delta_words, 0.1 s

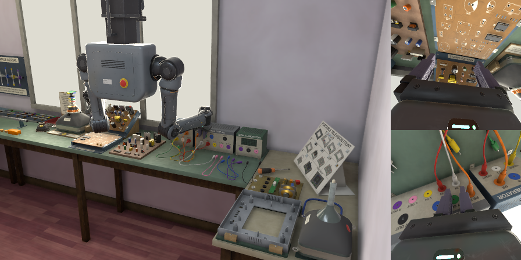R 49 779 2155, -5 89 45, -88 -25 39, 21. L -636 703 2249, 16 92 36, -92 0 40, 94. Base. Camera 887, 0 33 95, 100 0 0

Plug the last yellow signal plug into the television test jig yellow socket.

R right 1 up 1 near 1 close 21 L right 0 tipaway 0 B500500500
